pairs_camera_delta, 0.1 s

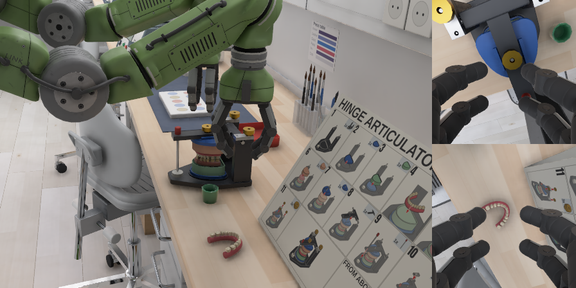R 48 5 884, -4 91 41, 100 7 -6, 31, tips 18 -24 146, 18 23 147, -18 23 147, -18 -23 147. L -29 -94 1091, -4 91 41, -11 40 -91, 30, tips 18 23 147, 18 -23 147, -18 -23 147, -18 23 147. Base. Camera 1396, 4 -91 -41

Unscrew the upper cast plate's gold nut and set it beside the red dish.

R: position x=+2 y=+1 z=+1 rotation rx=+0.0 ry=-0.1 rz=+0.1 thumb thumb_x=+0 thumb_y=+0 thumb_z=+0 index index_x=+0 index_y=+0 index_z=+0 middle middle_x=+0 middle_y=+0 middle_z=+0 ring ring_x=+0 ring_y=+0 ring_z=+0 | L: position x=+2 y=+1 z=+1 rotation rx=+0.0 ry=-0.1 rz=+0.1 grip=-1 thumb thumb_x=+0 thumb_y=+0 thumb_z=+0 index index_x=+0 index_y=+0 index_z=+0 middle middle_x=+0 middle_y=+0 middle_z=+0 ring ring_x=+0 ring_y=+0 ring_z=+0 | base forward=+0 left=+0 turn_left=+0.0
